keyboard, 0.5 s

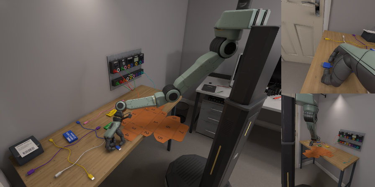R -146 692 618, 29 89 -34, -76 0 -65, 16, tips 24 31 128, 23 80 130, 8 52 89, -13 48 80. Base. Camera 689, 0 45 89, 100 0 0

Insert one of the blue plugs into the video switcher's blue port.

> x16 thumb 3 29 -14 index 6 -26 -15 middle 0 -1 -6 ring 0 0 -5
